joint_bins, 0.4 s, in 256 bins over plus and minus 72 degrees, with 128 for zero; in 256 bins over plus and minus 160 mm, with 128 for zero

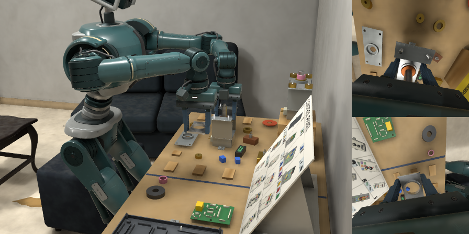R joints 113 64 -108 108 -80 89 -47, 432 -311 178, 1 0 -100, -100 1 -1, 53. L joints 86 13 -89 86 -94 91 -18, 465 1 104, 0 1 -100, 100 -2 0, 53. Torso joints 379. Base. Camera 686 -1379 649, -27 89 -37, 96 28 -3

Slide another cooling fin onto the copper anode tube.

128 128 128 128 128 128 128 99 127 128 127 128 127 127 128 99 128 128 128 128
